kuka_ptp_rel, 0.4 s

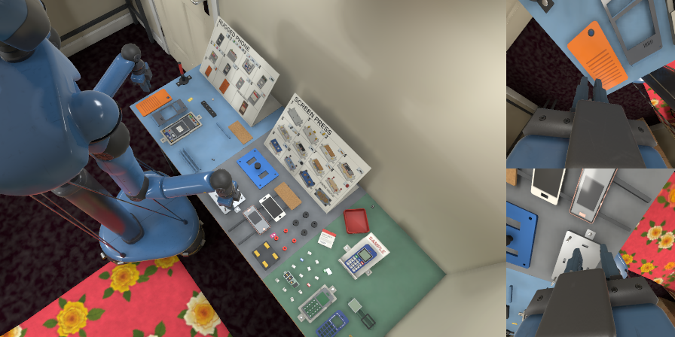R joints 39 -9 122 -1 -104 15, 347 -417 88, 8 -10 -99, -81 -59 0, 36. L joints 13 -12 125 0 -112 -59, 366 274 91, 0 0 -100, -73 -69 0, 13. Torso joints 748. Base. Camera 147 -804 1407, 25 32 -92, 79 -61 0

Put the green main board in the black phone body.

R: PTP_REL {A1 9.87, A2 9.72, A3 -10.14, A4 -1.10, A5 1.67, A6 3.71}
